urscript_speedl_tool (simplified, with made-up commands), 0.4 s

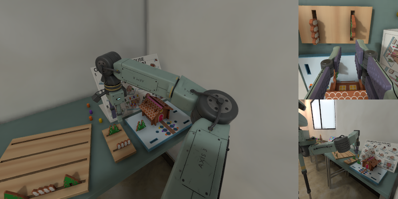R -140 416 462, -1 100 1, -53 -1 85, 25. Base. Camera 539, 0 57 82, 100 0 0

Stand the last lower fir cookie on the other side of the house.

speedl(in_tool([0.062, 0.022, 0.041, -0.01, -0.02, 0.02]), a=5)
rq_move(202)
set_base([0.000, 0.000, 0.000])
